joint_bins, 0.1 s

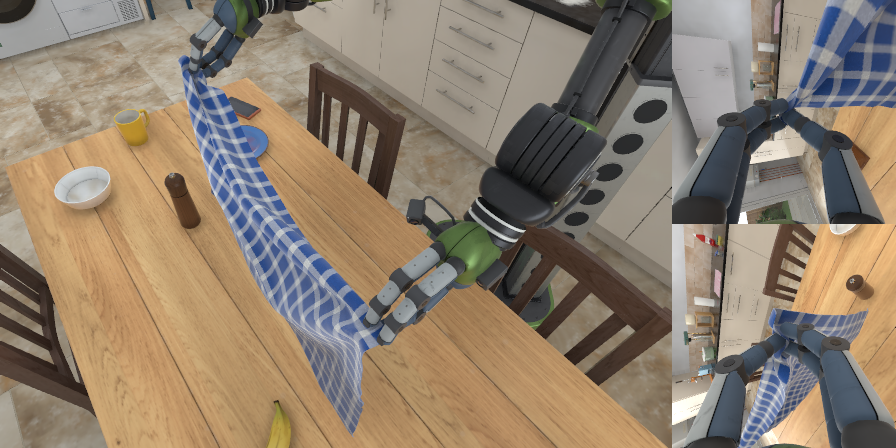R joints -35 68 27 74 -22 87, 808 348 1243, 60 50 -62, -15 -70 -70, 0, tips 0 -6 145, 12 5 146, -12 5 146. L joints 63 32 105 10 -103 -12, 445 802 1243, 68 68 -27, -19 -19 -96, 0, tips 0 7 146, 12 -4 146, -12 -4 147. Torso joints 705. Camera 468 1002 1640, 9 -63 -77, -99 -14 0

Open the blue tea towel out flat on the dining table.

128 128 129 125 128 131 0 128 128 128 128 128 128 128 128 128 128 128 129 129 129 129 0 128 128 128 128 128 128 128 128 128 128
